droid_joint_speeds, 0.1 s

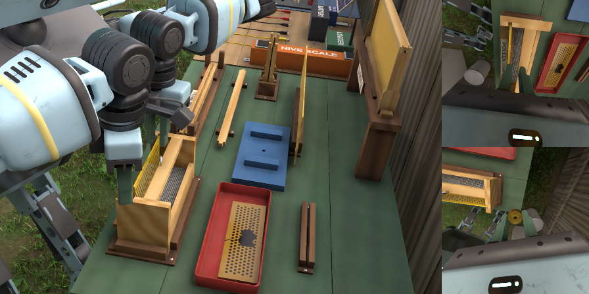R joints 139 26 -80 103 -69 104 -146, 440 -85 218, 0 0 -100, 73 -68 0, 28. L joints 147 35 -89 129 -64 88 22, 339 107 168, 1 -1 -100, 95 31 1, 15. Torso joints 358. Base. Camera 855 -493 698, -43 70 -57, 82 57 8

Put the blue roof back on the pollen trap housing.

[0.00, 0.00, 0.00, 0.00, 0.00, 0.00, 0.00, 1.00, -0.22, 0.78, 0.18, 0.16, -0.08, 0.36, -1.41, 0.86, 0.000, 0.000, 0.000, 0.00]
